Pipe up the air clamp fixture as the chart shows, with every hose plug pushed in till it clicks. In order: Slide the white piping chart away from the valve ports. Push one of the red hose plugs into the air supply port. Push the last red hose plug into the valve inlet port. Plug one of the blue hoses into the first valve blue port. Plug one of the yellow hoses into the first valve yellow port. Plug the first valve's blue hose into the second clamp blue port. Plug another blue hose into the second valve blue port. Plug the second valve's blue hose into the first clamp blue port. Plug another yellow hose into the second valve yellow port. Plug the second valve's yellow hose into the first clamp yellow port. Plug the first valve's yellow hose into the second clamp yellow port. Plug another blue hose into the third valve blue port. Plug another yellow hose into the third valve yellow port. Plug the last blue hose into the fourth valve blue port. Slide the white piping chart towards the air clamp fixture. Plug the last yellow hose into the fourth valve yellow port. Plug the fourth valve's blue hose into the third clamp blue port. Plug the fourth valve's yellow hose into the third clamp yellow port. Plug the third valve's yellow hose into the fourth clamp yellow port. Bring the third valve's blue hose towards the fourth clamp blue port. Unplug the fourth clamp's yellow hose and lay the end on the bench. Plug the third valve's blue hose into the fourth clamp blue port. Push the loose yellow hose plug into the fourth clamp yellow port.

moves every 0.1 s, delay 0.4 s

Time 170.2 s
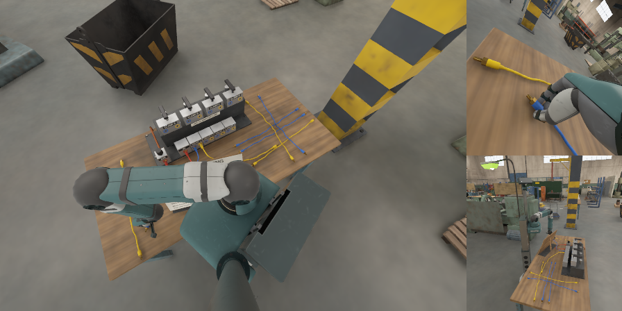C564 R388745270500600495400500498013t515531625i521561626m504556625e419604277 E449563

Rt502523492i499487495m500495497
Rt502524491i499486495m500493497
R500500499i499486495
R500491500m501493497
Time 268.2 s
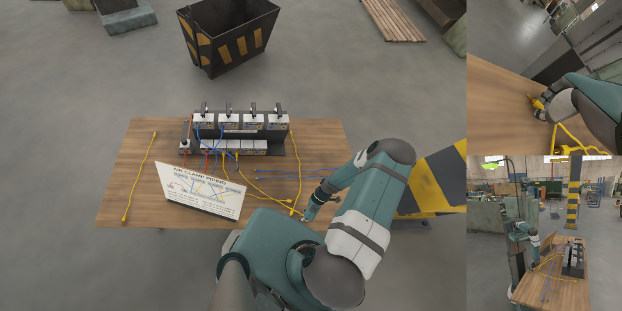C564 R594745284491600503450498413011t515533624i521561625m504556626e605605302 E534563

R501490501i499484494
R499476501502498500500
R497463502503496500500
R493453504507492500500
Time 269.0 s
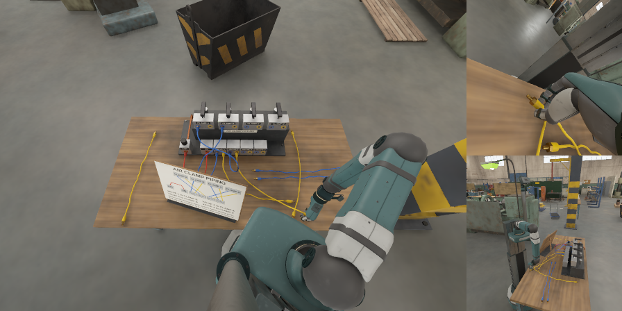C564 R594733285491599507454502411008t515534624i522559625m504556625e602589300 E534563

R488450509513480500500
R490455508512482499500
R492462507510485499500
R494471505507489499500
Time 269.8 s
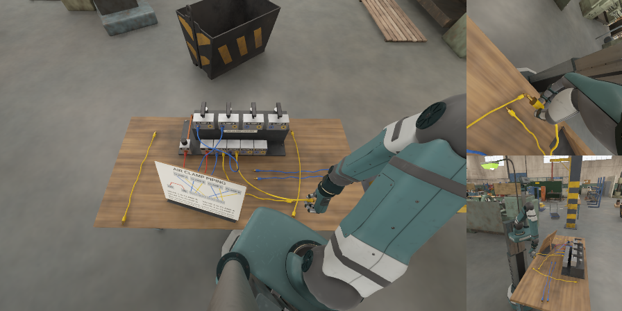C564 R583693293481591536501537407008t515534624i522559625m504556625e579546281 E534563

hold
hold
B502500504
B506500514
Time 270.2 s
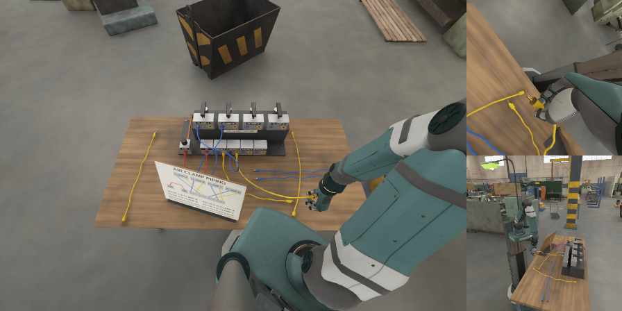C564 R582688294479590538507540409008t515534624i522559625m504556625e576544278 E534563

B512500529
R500500501500499500500 B519501546
B525502562
B529502575
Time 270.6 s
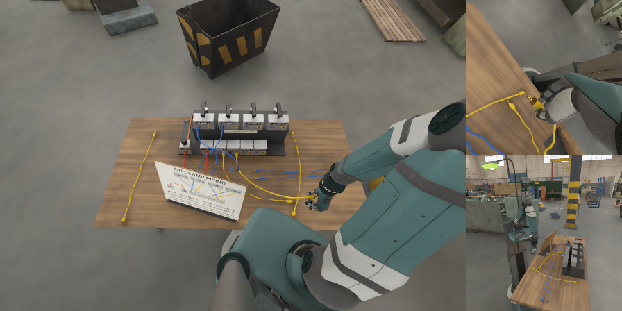C564 R582688294479590538507540409008t515534624i522559625m504556625e577544279 E534563

B532503583
B534504587
B534504587
B532504581
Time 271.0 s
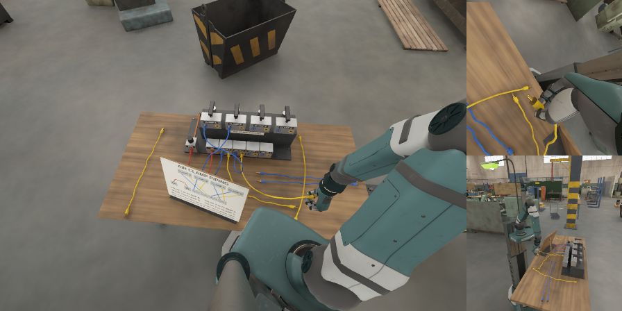C564 R582688294479590538508541409008t515534624i522559625m504556625e576544280 E534563

B530503573
B526503562
B521503549
B514502535
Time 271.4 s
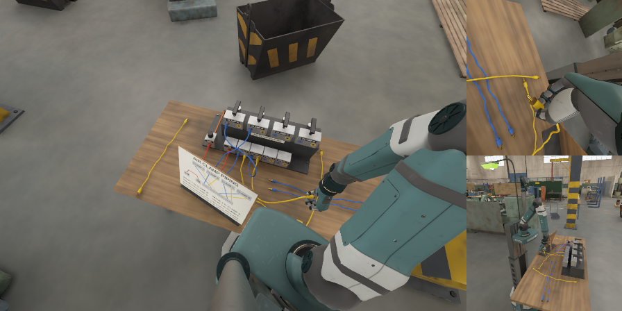C564 R582688294479590538508540409008t515534624i522559625m504556625e575544280 E534563

B508502516
hold
R502500498
R502500499
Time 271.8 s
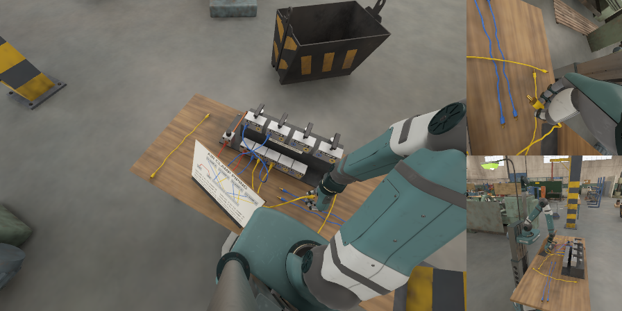C564 R582688294479590538508540409008t515534624i522559625m504556625e576544278 E534563

hold
hold
R495501508500496500500 B500500500
R490501518501491500500
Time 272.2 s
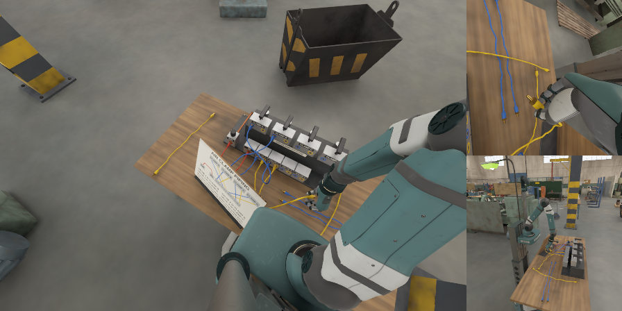C564 R582688294478590538508541409008t515534624i522559625m504556625e577544278 E534563

R482503530501486500500
R477504540501482501500
R473504547501480501500
R472504550502480501500
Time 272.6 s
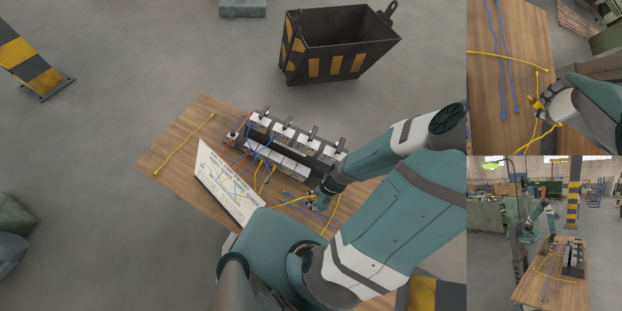C564 R581688296477590537511541409008t515534624i522559625m504556625e574544280 E534563

R471504552502481501500
R471505553502482501500
R471505553502483501500
R472505553502484502500
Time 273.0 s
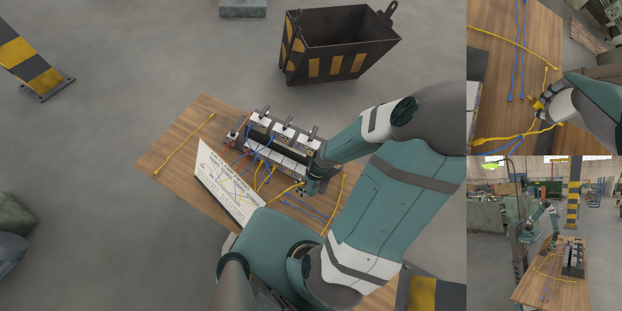C564 R570690313467589531533542416008t515534624i522559625m504556625e565549289 E534563

R471504553503486501500
R471504553503487501500
R470505553502487501500
R470505553502488501500
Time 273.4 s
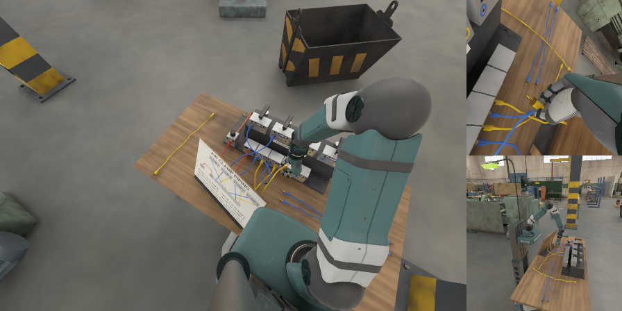C564 R555692334459588524553544427008t515534624i522559625m504556625e556557298 E534563

R471505552502489501500
R475507549502491501500
R487513539502495501500
R499519529
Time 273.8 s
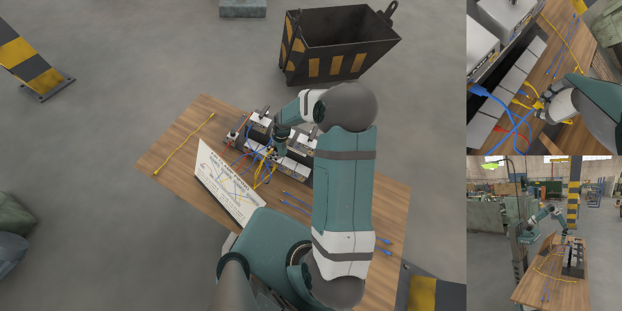C564 R542694356453587517565547440008t515534624i522559625m504556625e548568306 E534563

R506519519
R507515512501502500500
R504508505
R502503501
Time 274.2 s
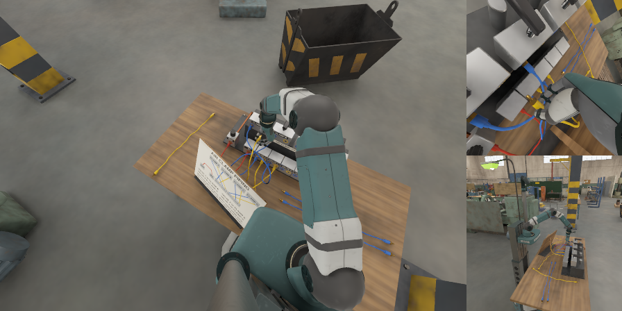C564 R533698374450586513570548448008t515534624i522559625m504556625e545582313 E534563

hold
hold
hold
hold
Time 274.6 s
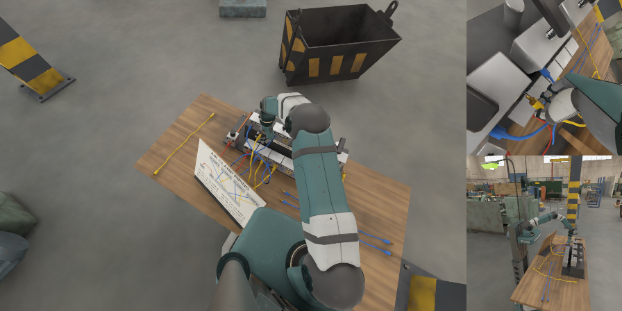C564 R534704378450586514569549447008t515534624i522559625m504556625e545588315 E534563

hold
hold
hold
hold
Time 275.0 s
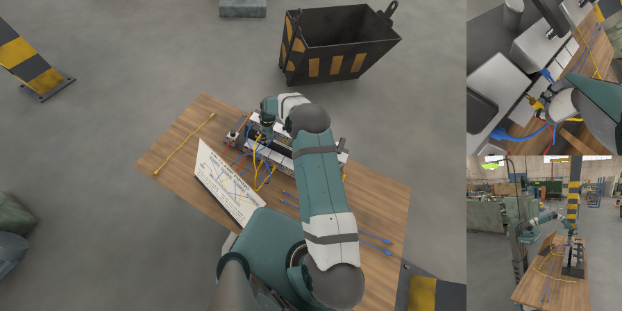C564 R534704378450586514569549447008t515534624i522559625m504556625e545588315 E534563

R501500502503499501500
R501500504507498501500
R503500506509497501500
R504500508508497501500
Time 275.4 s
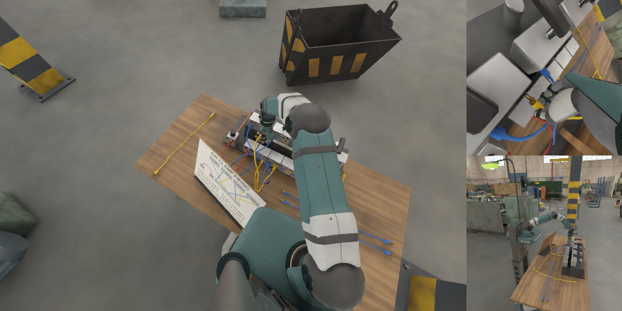C564 R534704378450586514569549447008t515534624i522559625m504556625e545588315 E534563

R505500509505499501500
R504500507
R504500506
R504500506
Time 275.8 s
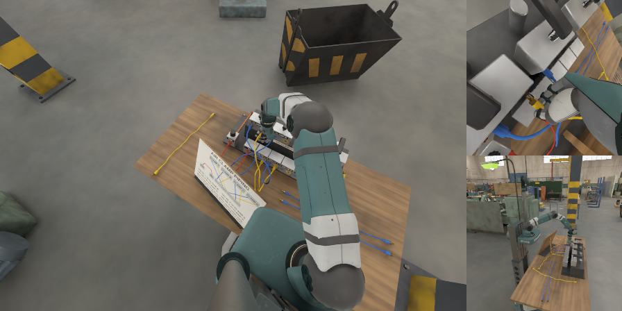C564 R535704381449583521570555454008t515534624i522559625m504556625e546585314 E534563

hold
R501500502501500500500
hold
hold
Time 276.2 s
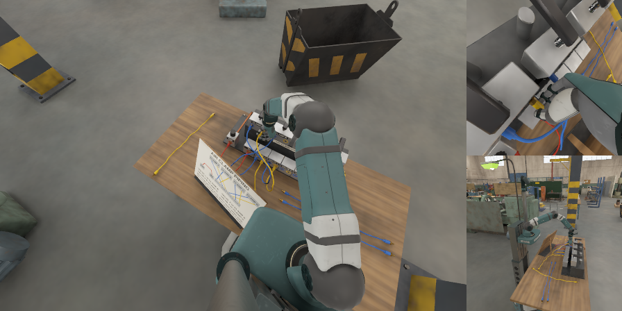C564 R537704384448582523570556456008t514534624i522559625m504556625e547586314 E534563

hold
hold
R501499502502501500500
R501499502504502500500
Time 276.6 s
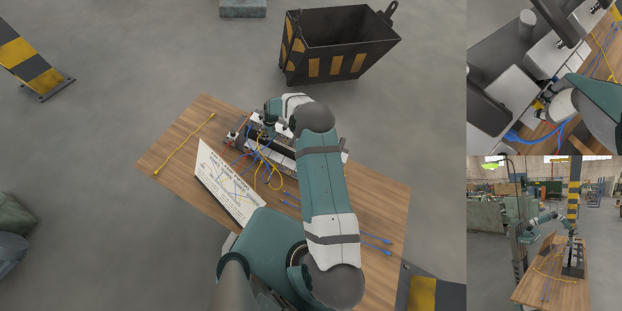C564 R537704384448582523570556456008t514534624i522559625m504556625e547586315 E534563

R501499504
R502499506
R503499508
R503499508
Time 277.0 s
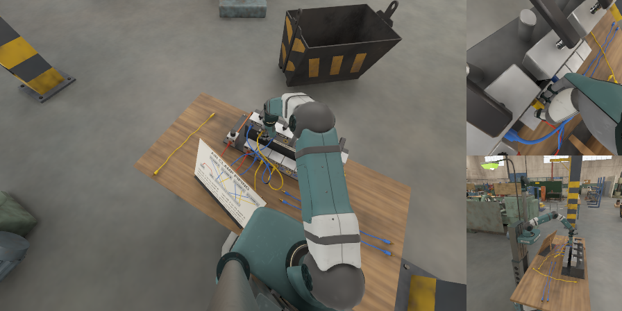C564 R537704384448582525570557457008t514534624i522559625m504556625e547585314 E534563

R503498509
R503498510
R504498512
R504497512
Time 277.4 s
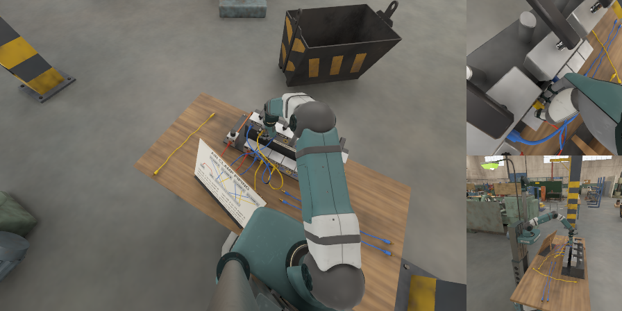C564 R537704386448582526569558457008t513535624i522559625m504556625e548586315 E534563

hold
R502497510
hold
hold
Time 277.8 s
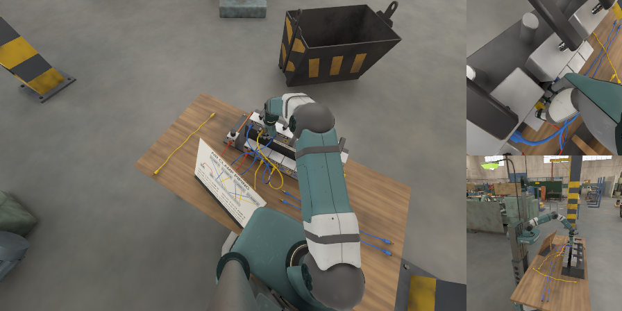C564 R538704387448582525569557456008t512535624i521560626m503557626e548588316 E534563

hold
R501498505
R500499503501500500500
R499499500
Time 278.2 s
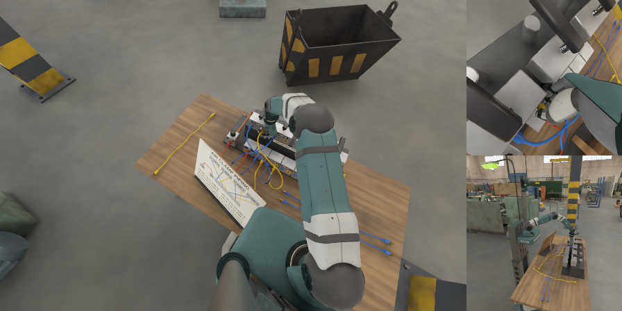C564 R538704388448582526569557456008t512536624i521560626m503558626e548588316 E534563

R499499498500500500500
R499500498
hold
hold
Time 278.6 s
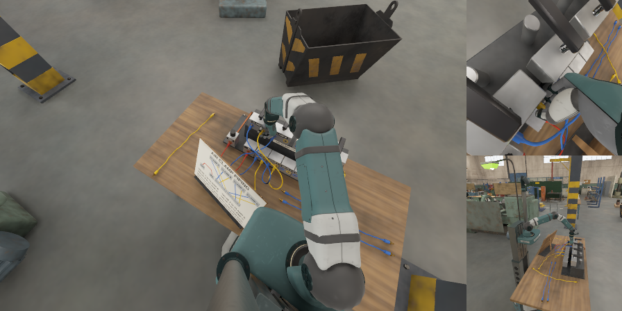C564 R538704387448582526569558457008t513536624i522560626m504557626e548587315 E534563

Rt504520492i498485494m501492496
Rt503509497i499494497m500500498
Rt502495499i499504499m500508499
Rt502490501i500508500m500511500
Rt502489500i499508500m500511500
Rm500505500
Rt500497500i500502500m500501500
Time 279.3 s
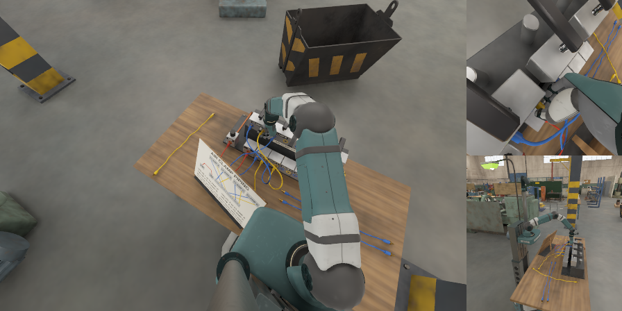C564 R537704386448582526569558457009t514535624i522561625m504558625e548587315 E534563

hold
R502495497i500499500
R504487491i500499500
R503478481
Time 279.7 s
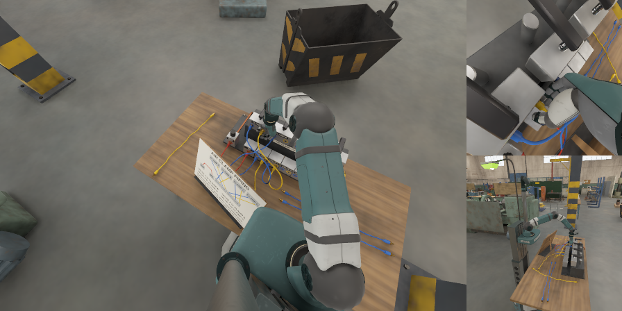C564 R537704386448582526569558457029t516525624i521569625m504569625e548587315 E534563

R498470468
R499472456498502500500
R506483445495506499500
R515496440492510499500
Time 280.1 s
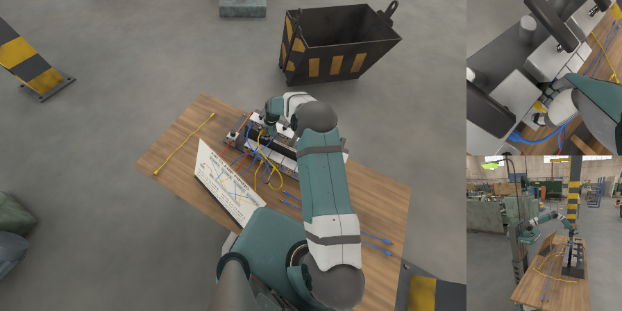C564 R538700384448582526569558457029t516525624i521568625m504568625e548580312 E534563

R521504440491514498500
R524509440490516498500
R524511440490517498500
R525513439490518498500
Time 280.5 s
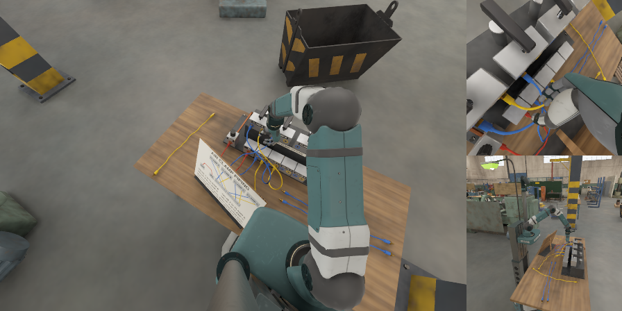C564 R540691365450583526567556451029t515525624i521568625m504568625e549564303 E534563

R524513441490518497500
R523515440490519497500
R522516441490520497500
R522517441490520497500
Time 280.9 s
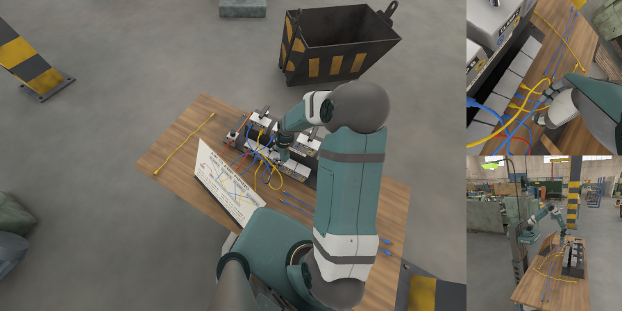C564 R551695340459587526555546430029t515525624i521568625m504568625e555558299 E534563

R521518442490521497500
R521519443490523497500
R521520443490525497500
R521520443490527497500
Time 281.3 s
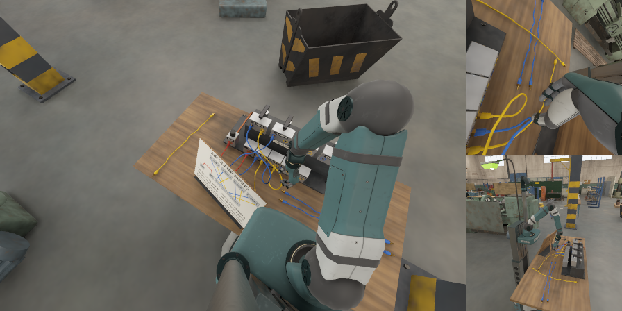C564 R562702315469592524534534412029t515525624i521568625m504568625e563559299 E534563

R520520444489530498500
R520520446489532498500
R518519449490533499500
R517518454491533499500
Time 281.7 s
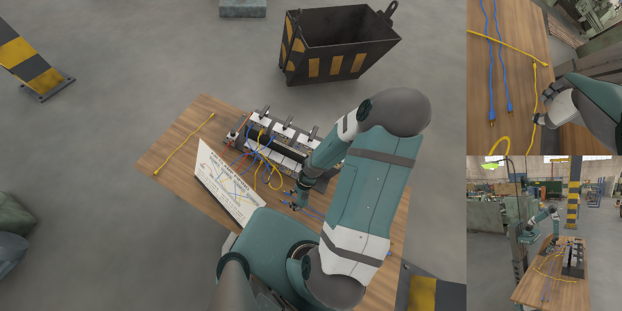C564 R574711288482596519497519402029t515525624i521568625m504568625e578566300 E534563

R515518458491533500500
R512522467493528500500
R508529478495519500500
R504531488497511500500
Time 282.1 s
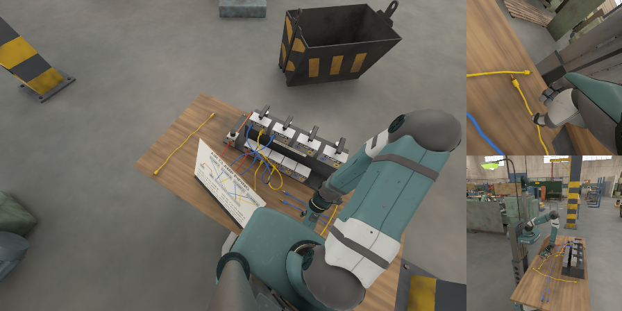C564 R582719266490599512453506412029t515525624i521568625m504568625e603577293 E534563

R501525496
R500516500
R500507501500500499500
hold
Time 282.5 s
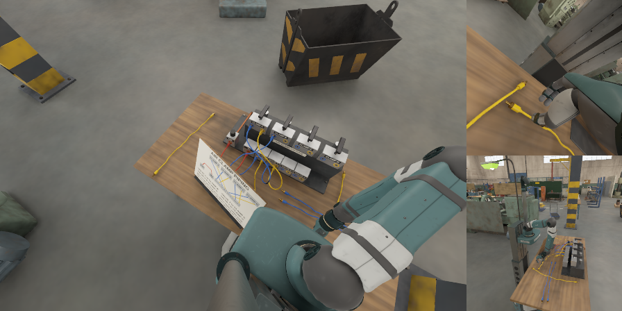C564 R586729256492599507429499430029t515525624i521568625m504568625e620591283 E534563

R500499500500500500500
hold
hold
R502507499500501500500
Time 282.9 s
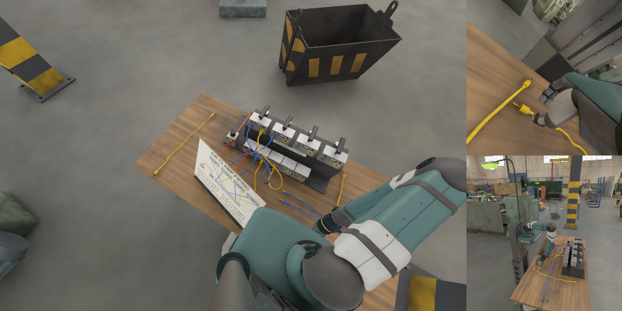C564 R587735255493600507427499431029t515525624i521568625m504568625e621595283 E534563

R504514498500502500500
R504520498500503500500
R504521498500503500500
R502518499
R501514500
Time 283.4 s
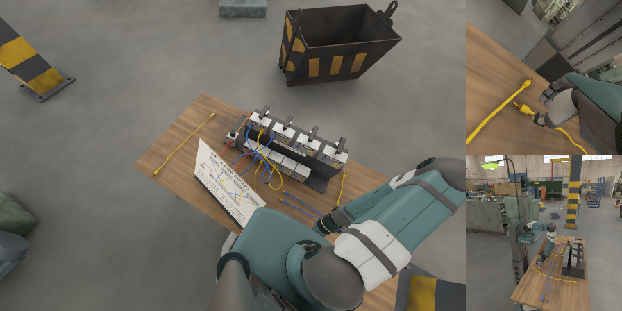C564 R588737255493599507426499432029t515525624i521568625m504568625e623598282 E534563

R500508500
hold
Rt500501500
hold
